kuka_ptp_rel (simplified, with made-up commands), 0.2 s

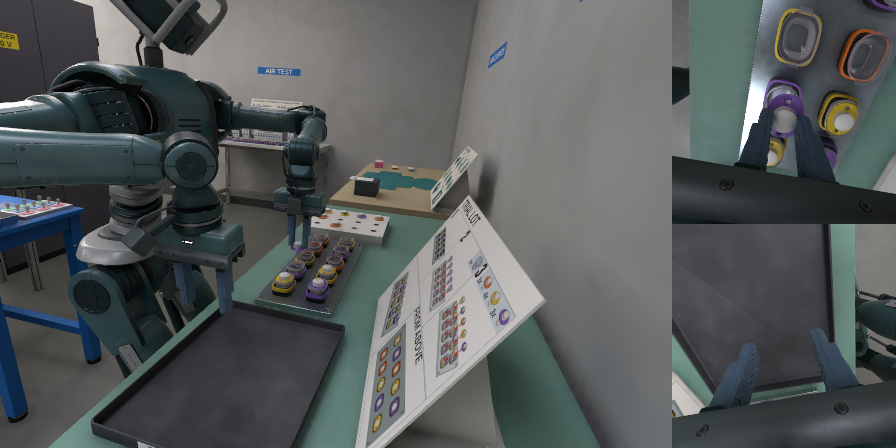R joints 106 103 -110 130 -91 86 -51, 282 -396 130, 2 11 -99, -98 21 0, 50. L joints 89 5 -99 96 -91 81 -10, 374 -61 103, -1 0 -100, 98 -19 -1, 22. Torso joints 439. Base. Camera 468 -856 414, -1 95 -31, 100 3 7

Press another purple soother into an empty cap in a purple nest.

R: PTP_REL {A1 -0.01, A2 0.06, A3 -0.02, A4 -0.05, A5 0.00, A6 -0.03, A7 -0.11}
L: PTP_REL {A1 -0.41, A2 -1.33, A3 -0.22, A4 -1.07, A5 -0.28, A6 -0.19, A7 0.32}
L: GRIP(12.1)
